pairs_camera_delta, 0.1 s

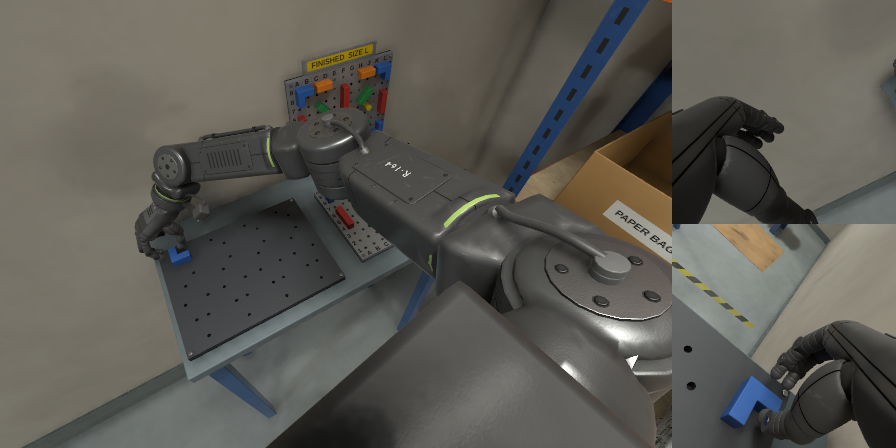R -338 51 653, 0 60 80, -86 41 -31, 26, tips 13 20 104, 20 59 105, 5 58 105, -8 34 55, -18 33 50. L -425 77 280, 0 60 80, 62 62 -47, 81, tips 13 10 103, 18 -89 104, 3 -90 105, -11 -90 102, -24 -88 86. Base. Head -38 53. Camera 1479, 0 -60 -80

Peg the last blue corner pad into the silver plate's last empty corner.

R: position x=+0 y=+7 z=+12 rotation rx=+0.3 ry=-0.2 rz=+0.1 grip=-7 thumb thumb_x=+0 thumb_y=+3 thumb_z=+0 index index_x=+0 index_y=-4 index_z=+0 middle middle_x=+0 middle_y=-5 middle_z=+0 ring ring_x=+0 ring_y=+0 ring_z=+0 little little_x=+0 little_y=+0 little_z=-1 | L: position x=+0 y=+0 z=+0 | base forward=+0 left=+0 turn_left=+0.0
